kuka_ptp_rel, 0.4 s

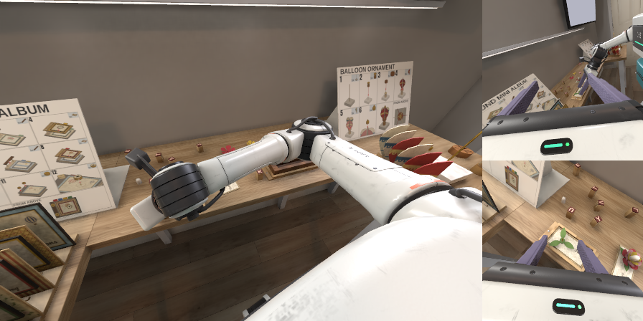R joints 77 20 -84 123 -138 91 78, 459 19 41, 60 21 -77, 33 -94 0, 78. L joints 12 44 45 111 -55 93 -46, 375 318 279, 42 -90 -7, -89 -40 -21, 128. Torso joints 199. Base. Head -29 42. Camera 143 -40 415, 65 -36 -67, -48 -88 0

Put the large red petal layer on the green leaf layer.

R: PTP_REL {A1 2.37, A2 9.82, A3 3.92, A4 2.47, A5 5.20, A6 -1.44, A7 -3.82}
R: GRIP(75.0)
L: PTP_REL {A1 -0.06, A2 -0.08, A3 0.02, A4 -0.01, A5 -0.03, A6 0.04, A7 -0.08}
